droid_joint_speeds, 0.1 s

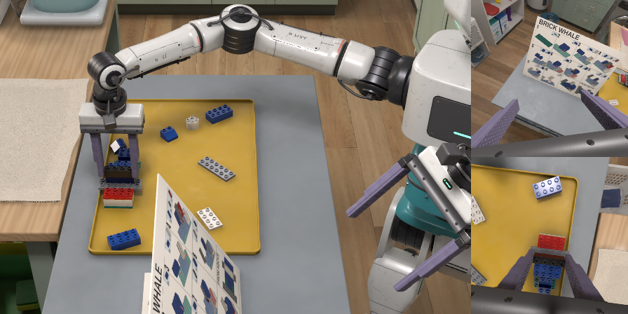R joints -40 103 29 55 -76 87 -56, 368 -699 85, -1 0 -100, 47 -88 0, 62. L joints 108 21 -75 86 96 -73 43, 541 -53 323, 38 -52 -76, -51 -81 30, 128. Torso joints 342. Base. Camera 1401 172 1185, -68 -38 -62, -49 87 1

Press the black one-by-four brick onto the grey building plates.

[-0.04, 0.03, 0.00, -0.03, 0.04, -0.01, -0.01, 0.59, 0.00, -0.01, 0.00, -0.01, 0.00, 0.00, 0.00, 0.00, -0.001, 0.000, 0.000, 0.00]
